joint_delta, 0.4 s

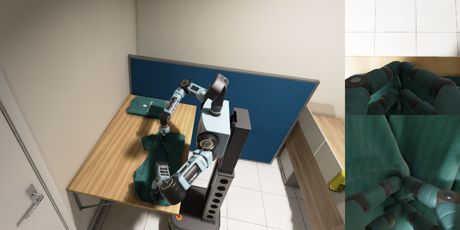R joints 84 51 -118 116 70 -63 59, 376 -191 56, 0 0 -100, 98 21 0, 0, tips 18 -8 132, 19 7 133, -19 3 132, -19 -6 132. L joints 76 64 -122 126 -132 84 75, 303 326 45, 0 42 -91, 100 -1 0, 0, tips 18 2 131, 19 -7 133, -19 -12 131, -19 3 131. Torso joints 751. Base. Camera 179 992 1259, 9 -78 -62, -98 -18 8

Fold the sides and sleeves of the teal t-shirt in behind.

R485466504455507513469500t500533477i500455461m500457460r500542463 L494490502482500491498501t500470478i500544461m500542467r500461465 B500500500
